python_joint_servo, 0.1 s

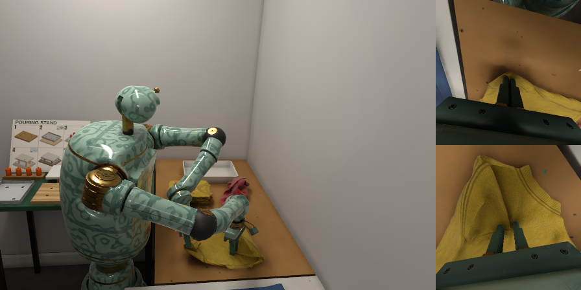R joints 84 6 -98 76 -129 88 69, 492 22 16, 3 5 -100, -37 -93 -5, 20. L joints 110 -7 -119 117 100 -78 159, 315 -35 69, 19 4 -98, -20 98 0, 2. Torso joints 301. Base. Camera 441 -1140 878, -3 94 -34, 100 6 7
right.servo_j([1.463, 0.106, -1.719, 1.329, -2.244, 1.534, 1.196])
right.gripper.move(0.020)
left.servo_j([1.922, -0.115, -2.074, 2.040, 1.745, -1.358, 2.776])
left.gripper.move(0.002)
torso.move(0.301)
base.move(0.000, 0.000, 0.000)

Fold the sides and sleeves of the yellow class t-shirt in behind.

right.servo_j([1.462, 0.100, -1.719, 1.319, -2.242, 1.533, 1.192])
right.gripper.move(0.017)
left.servo_j([1.922, -0.114, -2.074, 2.040, 1.745, -1.357, 2.774])
left.gripper.move(0.000)
